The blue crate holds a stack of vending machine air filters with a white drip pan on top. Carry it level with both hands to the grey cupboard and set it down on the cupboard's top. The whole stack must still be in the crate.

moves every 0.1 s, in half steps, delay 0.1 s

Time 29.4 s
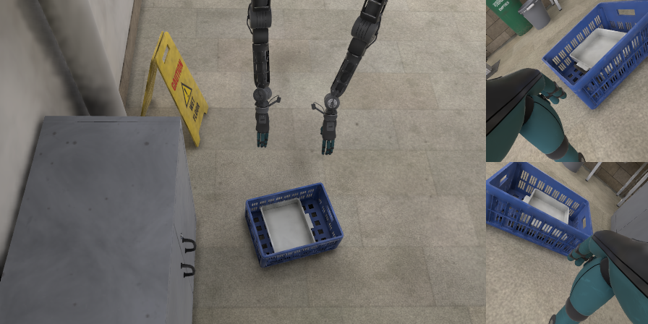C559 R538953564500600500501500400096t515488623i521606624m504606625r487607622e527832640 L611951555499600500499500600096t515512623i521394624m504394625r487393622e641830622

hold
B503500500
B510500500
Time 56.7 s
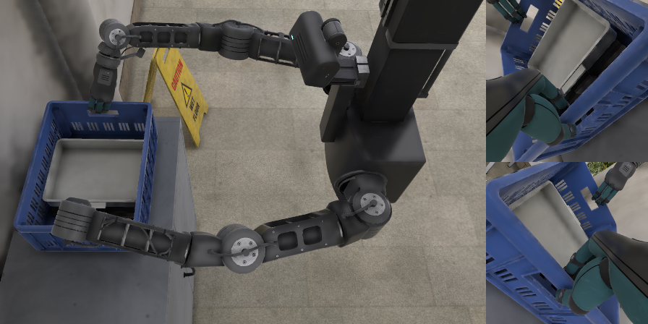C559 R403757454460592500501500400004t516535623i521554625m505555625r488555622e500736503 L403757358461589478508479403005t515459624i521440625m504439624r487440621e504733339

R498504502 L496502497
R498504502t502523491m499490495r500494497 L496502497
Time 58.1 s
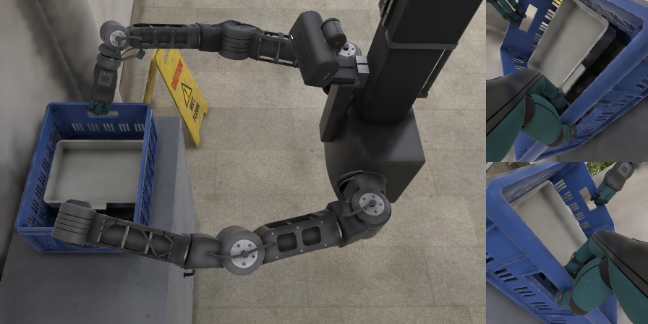C559 R403758454460592499500500400009t516533623i521557625m504557625r487557622e500737504 L403759358461589478508479402010t515462624i521436626m504437624r487438622e504735339

R500494500t500477501i500528499m500525499r501523499 L500494500t500526501i500476499m500477501r500479500
R500482500t500483501i500521500m500520500r501518499 L502482502i500483500m500484501r500483500
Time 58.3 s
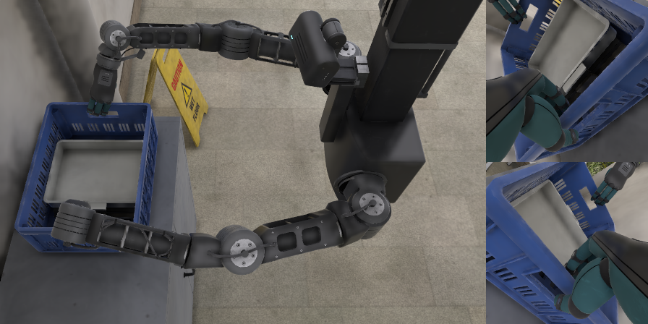C559 R403758455460592500500500400027t516524623i521567626m503565625r487567622e501737504 L403758358461589478508479403029t515472624i521429625m504428625r487430622e504734339

R502468500i500510500m500513501r501511499 L502468500t500512500i500493500m500494500
R504446501 L504448499
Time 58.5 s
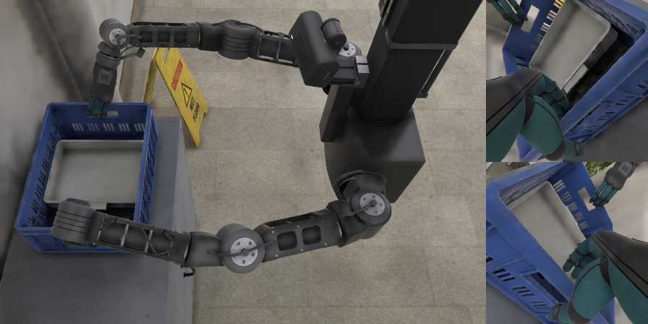C559 R403754455460592500500500400055t515511624i521583625m503581625r488580621e500735503 L403755358461589478508479403057t515487625i521416625m504416625r487417622e504732340

R508432503 L509432497m500501500
R519420508 L518420493
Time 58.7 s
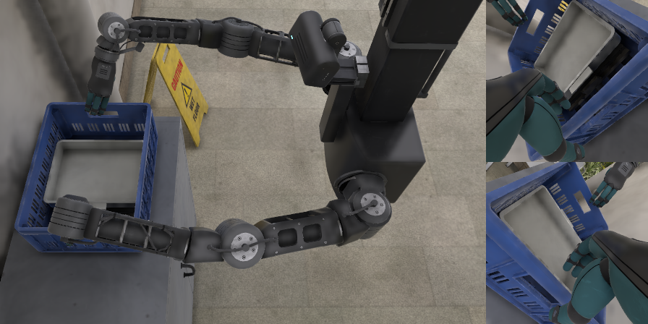C559 R404747455460591500500500400057t515511624i521583626m503583626r488583621e501731502 L404748357461589478508479403057t515489624i521417625m504417625r487417622e504728342

R530418512 L530416489
R548424515 L548424484
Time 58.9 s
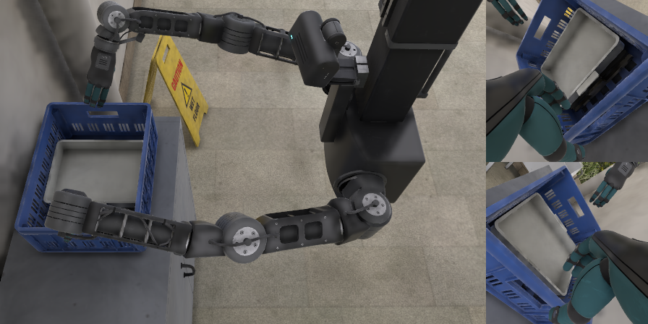C559 R407738456459591500500500400057t515511624i521583626m503583626r488583621e502727504 L407739356461589478508479403057t515489624i521417625m504417625r487417622e505724342

R562436517 L562436483
R566454516 L568456486500500500500
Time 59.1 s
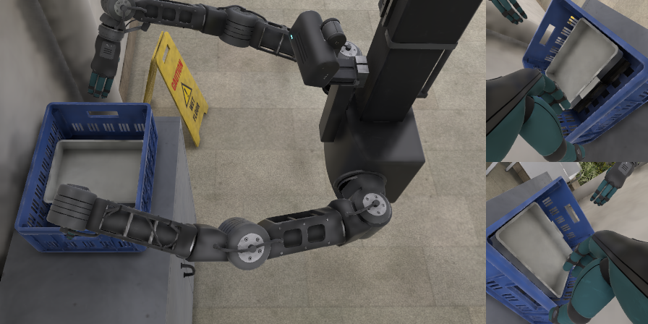C559 R412732457459591500500500400057t515511624i521583626m503583626r488583621e502726507 L411733355461589477508479403057t515489624i521417625m504417625r487417622e506723339

R563470511 L563470491e530518434
R550482505 L550484493e523514451
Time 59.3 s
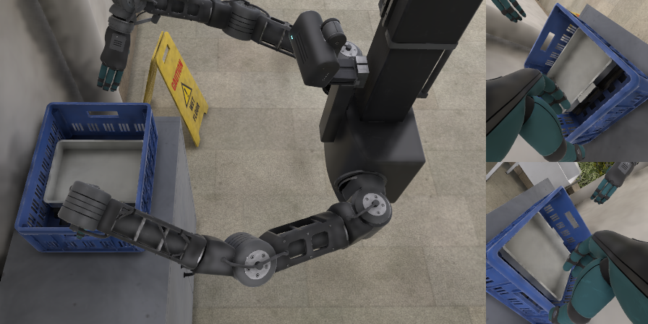C559 R419728459459591500500500400057t515511624i521583626m503583626r488583621e505726515 L418729353460589477508479403057t515489624i521417625m504417625r487417622e509725331

R536490502 L537490497e516506466
R520496500 L520496500e509508483
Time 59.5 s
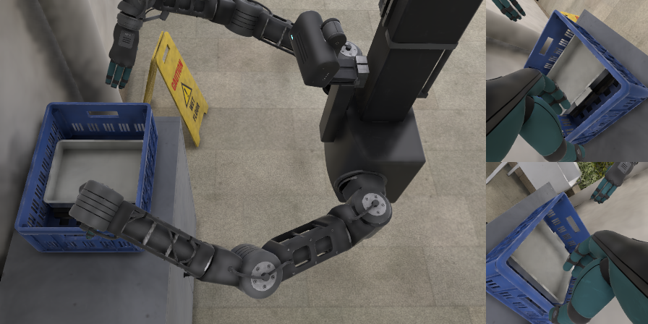C559 R425726460459591500500500400057t515511624i521583626m503583626r488583621e507728521 L424727353461589477508479403057t515489624i521417625m504417625r487417622e513727323

Le505504495
hold
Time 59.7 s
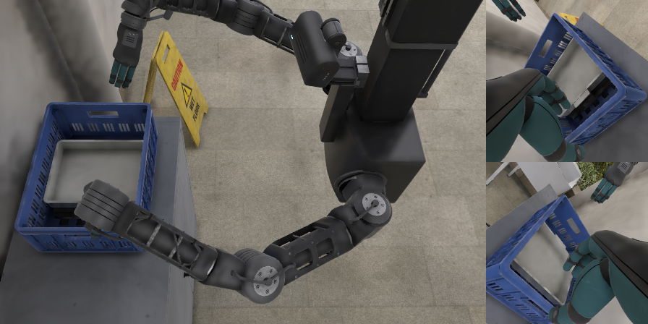C559 R426726460459591500500500400057t515511624i521583626m503583626r488583621e507728522 L425727353461589478508479403057t515489624i521417625m504417625r487417622e513728323

hold
R500500500
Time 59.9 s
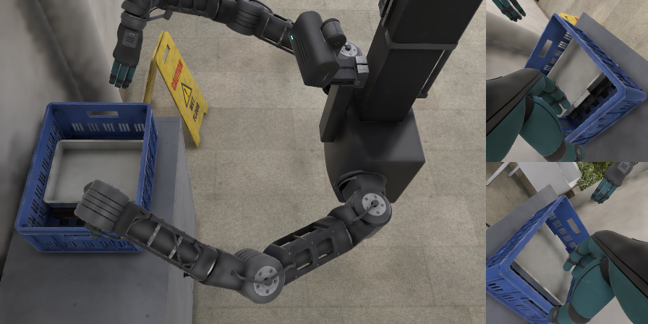C559 R425726460460591500500500400057t515511624i521583626m503583626r488583621e507728522 L425727353461589478508479403057t515489624i521417625m504417625r487417622e513728323

hold
hold
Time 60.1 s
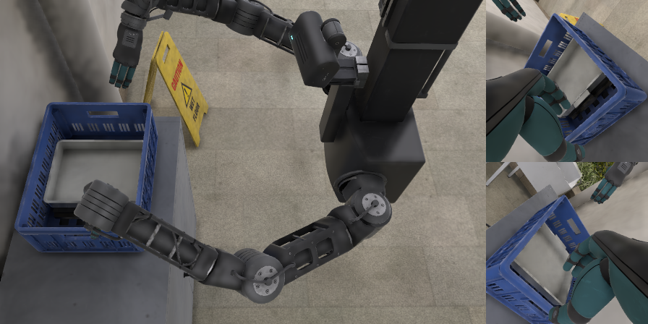C559 R426726460460591500500500400057t515511624i521583626m503583626r488583621e507728522 L425727353461589478508479403057t515489624i521417625m504417625r487417622e513728323

hold
hold
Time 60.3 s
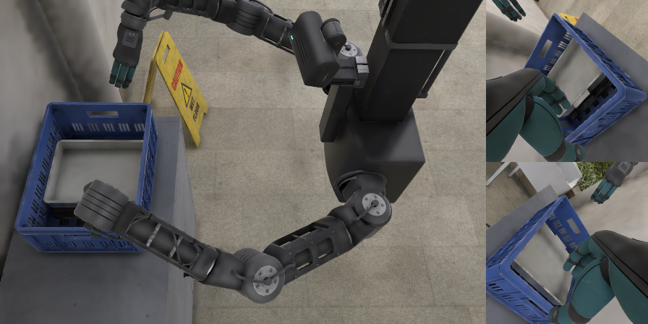C559 R425726460460591500500500400057t515511624i521583626m503583626r488583621e507728522 L425727353461589478508479403057t515489624i521417625m504417625r487417622e513728323

hold
hold
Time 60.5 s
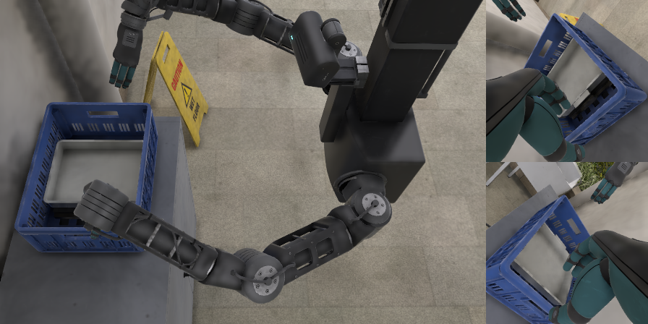C559 R425726460460591500500500400057t515511624i521583626m503583626r488583621e507728522 L425727353461589478508479403057t515489624i521417625m504417625r487417622e513728323

done
